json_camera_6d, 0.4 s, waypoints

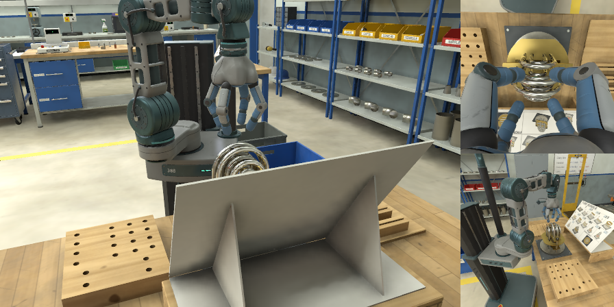R 12 -75 895, 2 93 37, 92 13 -38, 58, tips 0 -39 157, 39 0 158, 0 38 157, -46 0 157. Base. Camera 561, -2 -93 -37
{"arm": {"position": [0.012, -0.075, 0.895], "rotation": [0.401, -0.347, 0.848, 0.916, 0.131, -0.379], "gripper": 0.058, "thumb": [0.000, -0.039, 0.157], "index": [0.039, 0.000, 0.158], "middle": [0.000, 0.038, 0.157], "ring": [-0.046, 0.000, 0.157]}, "base": [0.000, 0.000, 0.000]}

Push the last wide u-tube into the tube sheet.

{"arm": {"position": [-0.012, -0.124, 0.922], "rotation": [0.414, -0.347, 0.842, 0.910, 0.141, -0.390], "gripper": 0.059, "thumb": [0.000, -0.039, 0.157], "index": [0.040, 0.000, 0.158], "middle": [0.000, 0.039, 0.157], "ring": [-0.041, 0.000, 0.158]}, "base": [0.000, 0.000, 0.000]}
